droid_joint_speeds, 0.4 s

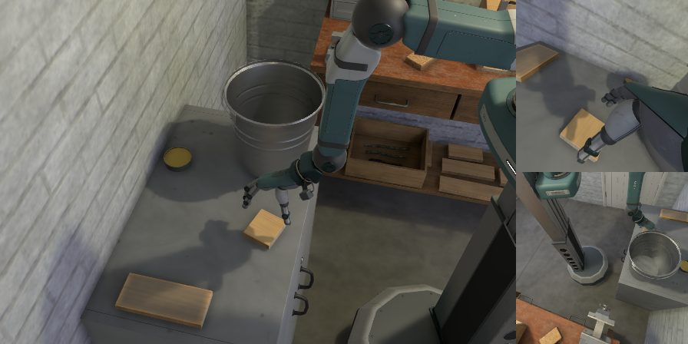R joints 14 74 104 -38 25, 572 -100 977, 17 22 -96, 83 -56 1, 96, tips 15 -10 124, 22 103 125, 4 103 125. Torso joints 980. Camera 689 701 2051, -8 -65 -75, -99 11 0

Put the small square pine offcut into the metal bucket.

[-0.04, 0.32, -0.31, -0.02, 0.03, 0.00, 0.000, 0.005, 0.000, 0.000, -0.008, 0.001, 0.000, -0.006, 0.000, 0.000]
